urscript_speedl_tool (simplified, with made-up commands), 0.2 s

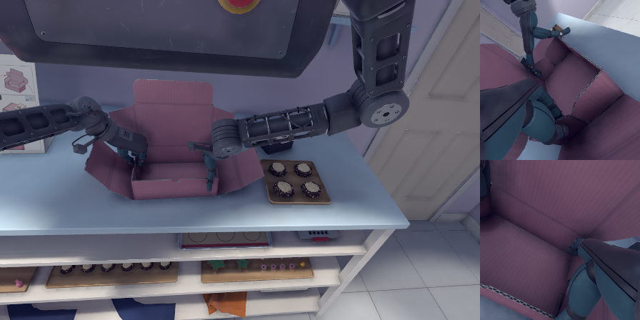R -27 578 603, -8 99 -13, -14 12 98, 96, tips 15 -36 106, 21 130 107, 4 131 108, -13 132 104. L -248 572 620, -4 97 25, -98 0 -18, 0, tips 16 -40 124, 19 -52 126, 6 -45 62, -10 -43 56. Base. Camera 624, 8 64 76, 99 -13 0

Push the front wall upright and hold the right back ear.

right: speedl(in_tool([0.000, -0.001, 0.004, 0.06, 0.01, 0.00]), a=5)
right: rq_move(0)
right: set_thumb([0.000, 0.000, 0.000])
right: set_index([0.000, 0.000, 0.000])
right: set_middle([0.000, 0.000, 0.000])
right: set_ring([0.002, -0.006, 0.001])
left: speedl(in_tool([0.000, 0.000, 0.000, 0.00, 0.00, 0.00]), a=5)
left: rq_move(255)
left: set_thumb([-0.011, 0.063, 0.020])
left: set_index([-0.010, -0.062, 0.019])
left: set_middle([0.000, 0.000, 0.000])
left: set_ring([0.000, 0.000, 0.000])
set_base([0.000, 0.000, 0.00])
